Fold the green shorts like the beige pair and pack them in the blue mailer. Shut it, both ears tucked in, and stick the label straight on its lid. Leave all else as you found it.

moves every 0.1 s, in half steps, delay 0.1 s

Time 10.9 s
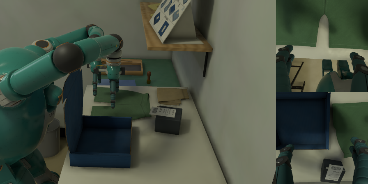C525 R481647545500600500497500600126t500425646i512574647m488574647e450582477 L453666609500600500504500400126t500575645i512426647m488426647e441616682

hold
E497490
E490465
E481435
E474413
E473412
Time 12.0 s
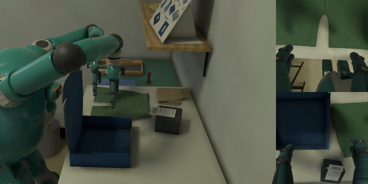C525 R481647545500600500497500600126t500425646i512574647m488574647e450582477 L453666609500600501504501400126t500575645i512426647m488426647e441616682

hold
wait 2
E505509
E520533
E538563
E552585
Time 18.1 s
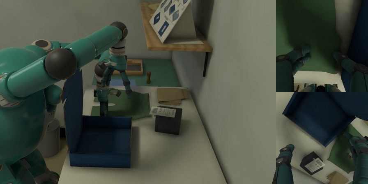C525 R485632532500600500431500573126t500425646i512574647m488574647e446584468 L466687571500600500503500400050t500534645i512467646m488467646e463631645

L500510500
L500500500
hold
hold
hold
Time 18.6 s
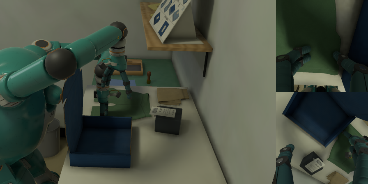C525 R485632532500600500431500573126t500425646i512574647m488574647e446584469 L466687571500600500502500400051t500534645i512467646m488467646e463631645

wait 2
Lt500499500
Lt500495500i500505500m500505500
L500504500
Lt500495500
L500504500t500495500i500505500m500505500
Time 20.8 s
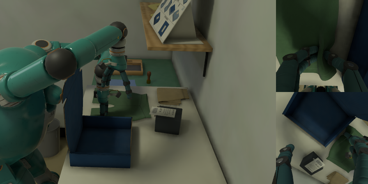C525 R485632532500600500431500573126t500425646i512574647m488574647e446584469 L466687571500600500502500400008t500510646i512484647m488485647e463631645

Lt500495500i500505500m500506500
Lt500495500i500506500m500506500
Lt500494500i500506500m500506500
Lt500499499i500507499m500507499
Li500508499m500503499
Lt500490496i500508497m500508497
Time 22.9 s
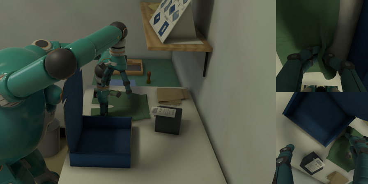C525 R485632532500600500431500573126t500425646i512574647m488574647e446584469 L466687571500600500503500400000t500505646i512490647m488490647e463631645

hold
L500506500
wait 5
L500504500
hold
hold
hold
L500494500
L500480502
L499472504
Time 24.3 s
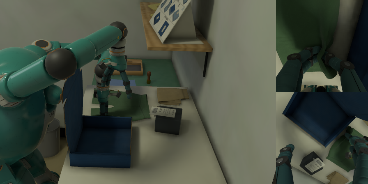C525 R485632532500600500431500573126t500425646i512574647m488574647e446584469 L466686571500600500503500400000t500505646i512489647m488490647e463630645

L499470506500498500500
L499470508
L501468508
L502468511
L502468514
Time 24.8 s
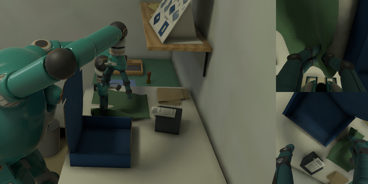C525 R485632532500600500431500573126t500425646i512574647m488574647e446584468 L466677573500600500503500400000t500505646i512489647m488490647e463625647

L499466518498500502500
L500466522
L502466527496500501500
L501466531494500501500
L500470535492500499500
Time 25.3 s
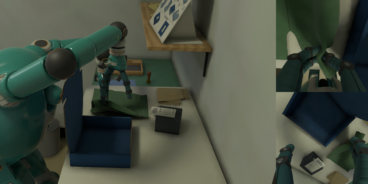C525 R485632532500600500431500573126t500425646i512574647m488574647e446584468 L467669578500600498504498400000t500505646i512489647m488491647e461621653

L502474535492500499500
L502478535492502501500
L500482535492500501500
L500486535492500501500
L500486535490500500500
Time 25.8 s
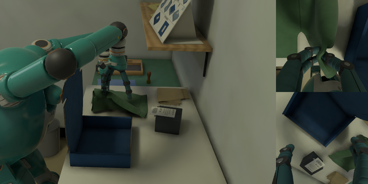C525 R485632532500600500431500573126t500425646i512574647m488574647e446584468 L467662589500599489503489401000t500505646i512489647m488491647e453620667

L500488535490500500500
L500490535490500500500
L501492533490500500500
L501494533490500498500
L501496531490500500500
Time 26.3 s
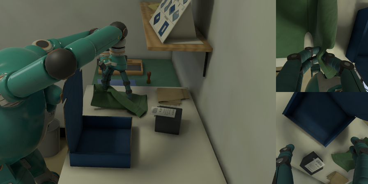C525 R485632532500600500431500573126t500425646i512574647m488574647e446584468 L467659598500598479503479402000t500505646i512490647m488491647e444620679

L499496528492500501500
L501498518494500499500
hold
hold
hold
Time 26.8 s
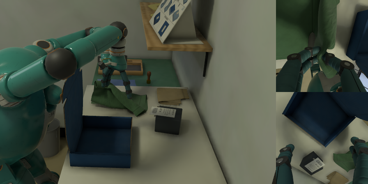C525 R485632532500600500431500573126t500425646i512574647m488574647e446584468 L467658603501597474503474404000t500505646i512490647m488491647e439621684

hold
hold
hold
L500500502
L500500510494500501500e481496515
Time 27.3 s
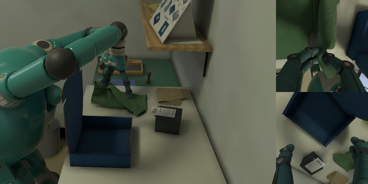C525 R485632532500600500431500573126t500425646i512574647m488574647e446584469 L467658603501597474503474403000t500505646i512490647m488491647e439621684

L501502520488500500500
L500502526486500500500
L500504526486500500500
L502504525484500499500
L500506526484500499500
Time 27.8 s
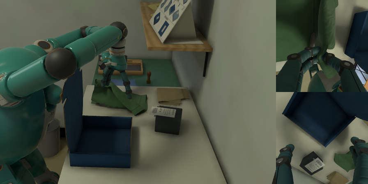C525 R485632532500600500431500573126t500425646i512574647m488574647e446583469 L467659608500592461503461408000t500505646i512490647m488491647e428621692

L501508531484500499500
L501508531482500499500
L501510531480500499500
L499512530480500499500
L499514530478500498500
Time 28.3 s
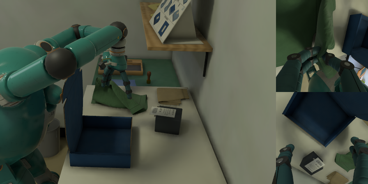C525 R485632532500600500431500573126t500425646i512574647m488574647e446583468 L467661616501584446503446416000t500505646i512490647m488491647e413621700

L499516530478500500500
L499520528478500500500
L499524528478500498500e462484506
L500526526480500499500
L500528526480500499500
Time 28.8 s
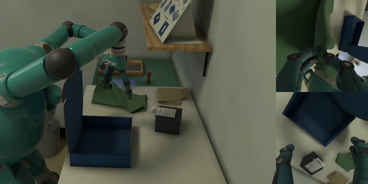C525 R485632532500600500431500573126t500425646i512574647m488574647e446584468 L466667624502571430502430429000t500505646i512490647m488491647e402618703

L500528522480500499500
L501528518482500499500
L499528516482500499500
L498528514484500499500
L498526512484500499500
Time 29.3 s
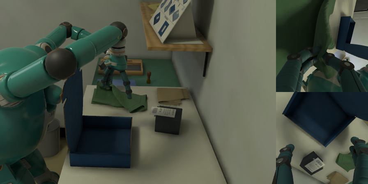C525 R485632532500600500431500573126t500425646i512574647m488574647e446584468 L466673628502558419502419442000t500505646i512490647m488491647e399619703

L498526510486500500500
L499528508486500500500
L499526506488500500500
L499516504
L500506502498500500500
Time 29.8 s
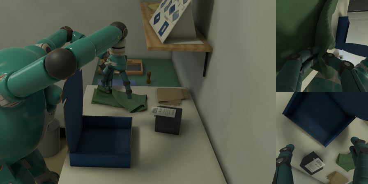C525 R485632532500600500431500573126t500425646i512574647m488574647e446584468 L466680630502548412502412452000t500505646i512490647m488491647e399627704

hold
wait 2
L498500500
L496500501t500484489i500513493m500513493
L496502501t500506497i500496498m500495498
L496502501t500521500i500482500m500481500
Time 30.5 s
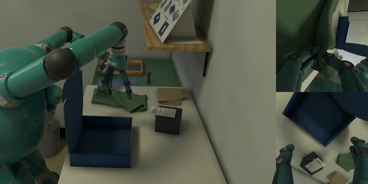C525 R485632532500600500431500573126t500425646i512574647m488574647e446584469 L466680630503547412501412453000t500505646i512490647m488491647e398626704

L496502501t500525501i500479501m500477501
L496502501t500524501i500481501
Lt500512500i500491500m500491500
Lt500504500i500497500
Li500498500
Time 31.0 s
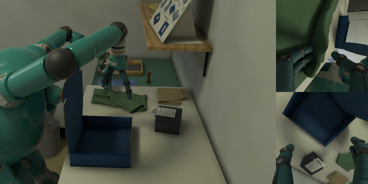C525 R485632532500600500431500573126t500425646i512574647m488574647e446584469 L465681630503547412501412453044t500532645i512471646m488471646e398626704

Lm500497500
Li500497500
L499502504
L501498518m500496500
L502494533m500496501
L501494539502500500500i500497501
L498492538i500499500
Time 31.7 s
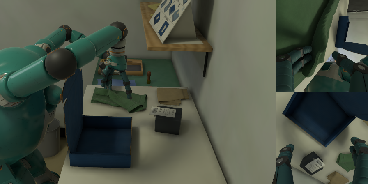C525 R485632532500600500431500573126t500425646i512574647m488574647e446584469 L465680636502548412502412452047t500532645i512468647m488468647e397624704

L496490538504500501500i500501500m500501500
L496488534506500499500m500502500
L501484533510500500500
L505478529514500500500
L507470528520500501500
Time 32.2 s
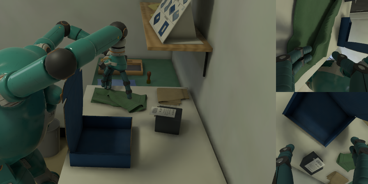C525 R485632532500600500431500573126t500425646i512574647m488574647e446584469 L465676646503555416502416445046t500532645i512469647m488469647e394617704

L510466524526500500500
L512464514528502501500
L513466506528502501500
L516468501526500502500
L517468495524500502500
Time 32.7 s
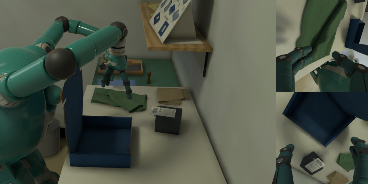C525 R485632532500600500431500573126t500425646i512574647m488574647e446584469 L468667650502574433502433426046t500532645i512469647m488469647e395611703

L518472489524500500500
L519474485522500500500
L518476481520500501500
L518478479520500501500
L518480477518500501500
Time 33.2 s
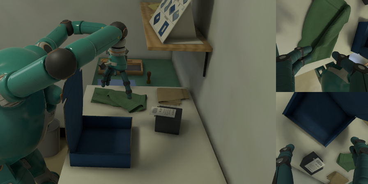C525 R485632532500600500431500573126t500425646i512574647m488574647e446584469 L473660646501587450502450413046t500532645i512469647m488469647e404618702

L519482475516500501500
L517484472516500501500
L515484472514500500500
L511490484510500500500
L503498494
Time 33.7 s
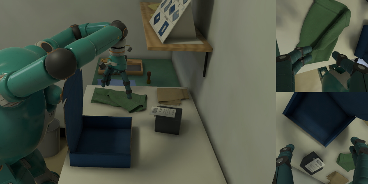C525 R485632532500600500431500573126t500425646i512574647m488574647e446584469 L478656640501593463503463407046t500532645i512469647m488469647e415622699

hold
hold
L507502485502506500500t500496500i500504500m500504500
L514504468508510499500t500494499i500504499m500505499
L515506462510512500500t500497500i500503500m500503500
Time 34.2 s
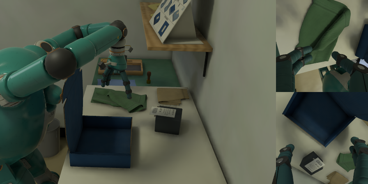C525 R485632532500600500431500573126t500425646i512574647m488574647e446584469 L479656637500594465499465406040t500529645i512471646m488472647e420624697

L515508460510514500500t500494499i500505499m500506499
L515508460510514500500t500501500i500501500m500500501
L516510456511516498500m500499500
L516514454511518498500t500503501m500498500
L518514452513518498500i500499501
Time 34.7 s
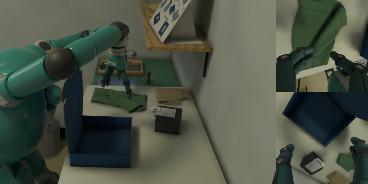C525 R485632532500600500431500573126t500425646i512574647m488574647e446584469 L483659626496597475485475404037t500528645i512474646m488473647e434627688

L519516450513518498500
L517518448511520498500
L517522448511520496500e544500455
L519522448511520496500e538486458
L517522448509522497500e536488455
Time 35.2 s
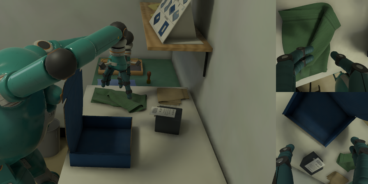C525 R485632532500600500431500573126t500425646i512574647m488574647e446584469 L488665612495599487466486407039t500529646i512473647m488473647e448628676

L517522450509522497500
L516524456509520495500
L515524458507518495500
L513526460505518497500
L512526464505518497500
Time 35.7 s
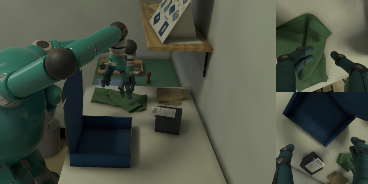C525 R485632532500600500431500573126t500425646i512574647m488574647e446584469 L493671600496600495449494414039t500529646i512473647m488473647e456629663

L510526467505518497500
L509526469503516496500
L509524471503514496500
L508522475503512496500
L505514485503508496500
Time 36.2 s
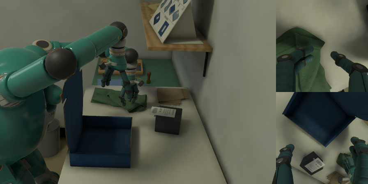C525 R485632532500600500431500573126t500425646i512574647m488574647e446584469 L496678591499600499436499423039t500529646i512473647m488473647e460632655

hold
hold
L500500500
hold
L500504500502500498500
L500508502505500495500
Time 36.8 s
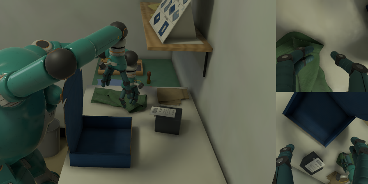C525 R485632532500600500431500573126t500425646i512574647m488574647e446584469 L496679591500600500435500424039t500529646i512473647m488473647e460632654

L497510504507500493500
L497510504507500493500
L500510502505500493500
L500512502505500495500
L500512502505500497500
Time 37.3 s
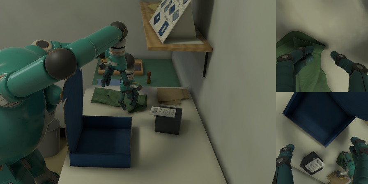C525 R485632532500600500431500573126t500425646i512574647m488574647e446584469 L496682592506600507436509424039t500529646i512473647m488473647e460633654

L498512502
L500512502502500498500
L500512502
L500510500
L500510500
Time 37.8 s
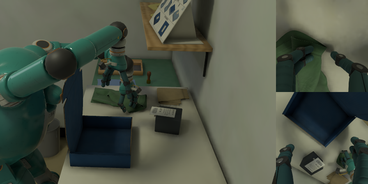C525 R485632532500600500431500573126t500425646i512574647m488574647e446584469 L495685592507599508436511424039t500529646i512473647m488473647e460634654

L500512500
L500512500
L500510498
L500500500
hold
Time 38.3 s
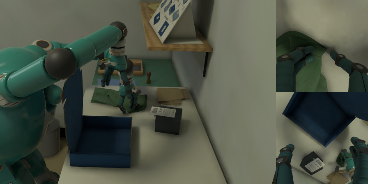C525 R485632532500600500431500573126t500425646i512574647m488574647e446584469 L495687592507599508436511424038t500528645i512473647m488473647e460635654

hold
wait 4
Lt500497500i500504500m500503500
Lt500495500i500506500m500505500
Lt500495500
Lt500495500i500506500m500505500
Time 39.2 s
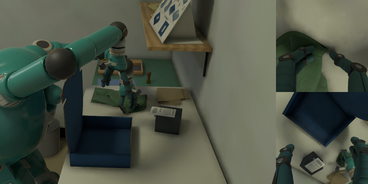C525 R485632532500600500431500573126t500425646i512574647m488574647e446584469 L495687592507599508436511424030t500524646i512477647m488477647e460635654

Lt500495500i500506500m500505500
Lt500495500i500506500m500505500
Lt500495500i500506500m500505500
Lt500495500i500506500m500505500
Lt500495500i500506500m500505500
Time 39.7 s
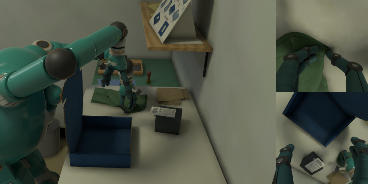C525 R485632532500600500431500573126t500425646i512574647m488574647e446584469 L495687592507599508436511424016t500517646i512485647m488483647e460635654

L502502500t500495500i500506500m500505500
L502504500t500495500i500506499m500505500
L500506500t500495500i500506499m500505500
L500508500t500495500i500506500m500505500
Lt500495500i500506500m500505500
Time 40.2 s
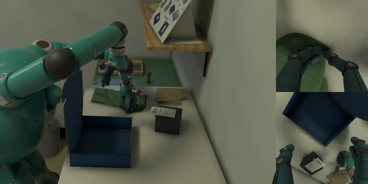C525 R485632532500600500431500573126t500425646i512574647m488574647e446584469 L495687592508599508436511424003t500511646i512492647m488490647e460635654

Lt500495500i500506500m500506500
Lt500494499i500501499m500506499
Lt500493499m500506499
L498506500t500498499m500506499
hold
Lt500490495i500508497m500507497
Lt500480489i500515493m500514492
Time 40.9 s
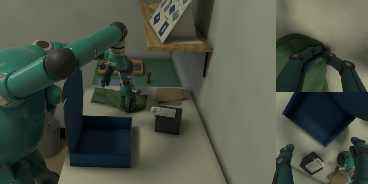C525 R485632532500600500431500573126t500425646i512574647m488574647e446584469 L496687592508599508436511424000t500508646i512492647m488495647e460635654

Lt500472483i500521489m500520488
Lm500518490
Lt500481487
L500504500t500483488
Li500513493
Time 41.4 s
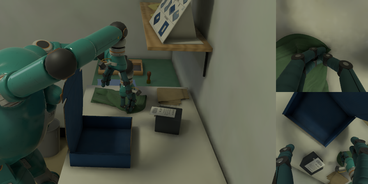C525 R485632532500600500431500573126t500425646i512574647m488574647e446584469 L495688592508599508436511424000t500498642i512501643m488500644e460635654

L500506500
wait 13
L502498502500496502500
L502488502497490504500
L503482505495488503500
L503480505495490503500
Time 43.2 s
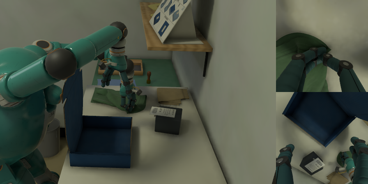C525 R485632532500600500431500573126t500425646i512574647m488574647e446584469 L496686592506600507439509421000t500498642i512502643m488500644e460634655

L501480504497490504500
L502480502497490504500
L502488500498494502500
hold
Lt500488493i500507496m500510495
